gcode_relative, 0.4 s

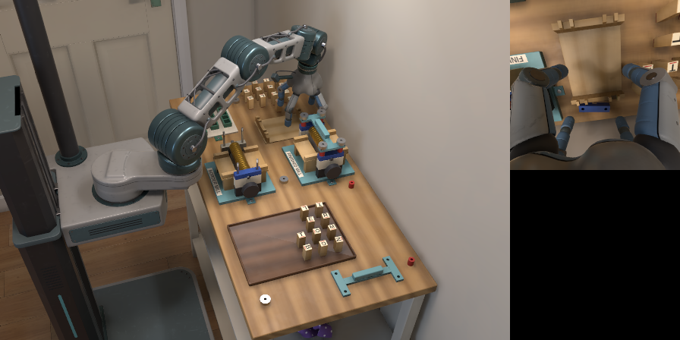R 656 205 64, -6 5 -100, 79 61 -2, 126, tips 0 -72 157, 74 0 158, 0 73 158, -73 0 158. Base. Camera 73 -1135 1141, 23 70 -68, 95 -31 0

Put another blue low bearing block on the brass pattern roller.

G91 G1 X1.6 Y-0.5 Z-1.5 A-1.2 B0.3 C-1.0 S128.7
